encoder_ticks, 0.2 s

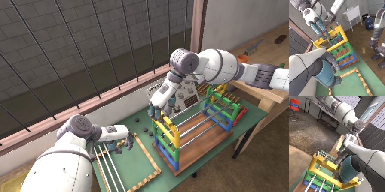R joints 78 14 -60 102 77 -78 -12, 566 213 399, -1 4 -100, 1 100 4, 12, tips 22 41 153, 34 74 155, 9 74 154. L joints 86 76 -79 98 120 -70 -71, 585 421 316, 0 0 -100, -9 100 0, 18, tips 21 -38 153, 33 -77 155, 9 -77 155. Torso joints 543. Base. Camera 211 444 918, 68 -30 -67, -51 -85 -13
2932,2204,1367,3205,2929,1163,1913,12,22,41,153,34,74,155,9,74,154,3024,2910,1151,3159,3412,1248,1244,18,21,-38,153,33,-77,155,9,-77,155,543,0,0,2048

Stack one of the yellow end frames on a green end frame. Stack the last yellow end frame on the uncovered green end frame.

2928,2204,1365,3202,2930,1165,1904,0,24,52,150,33,67,153,9,70,153,3024,2910,1151,3159,3412,1249,1244,18,21,-39,153,33,-77,155,9,-77,154,543,0,0,2048
